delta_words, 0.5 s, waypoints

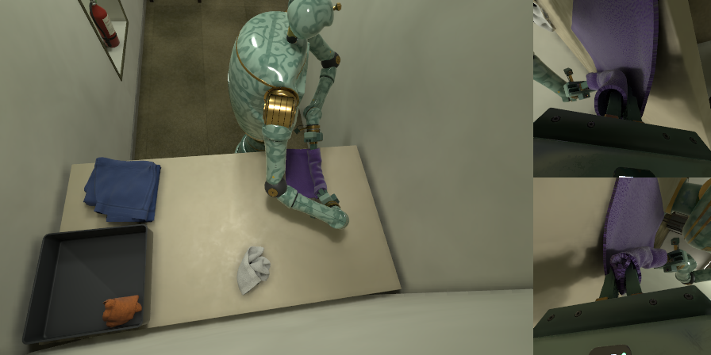R 371 1141 469, -11 56 82, -59 -70 39, 12. L 352 1141 656, 11 53 -84, 65 60 46, 5. Base. Camera 1186, 9 90 42, 100 -10 0

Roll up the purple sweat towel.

R right 26 down 2 near 11 tipnear 1 cw 6 tipleft 8 close 5 L right 25 near 13 tipnear 1 ccw 5 tipleft 8 close 2 B500500500
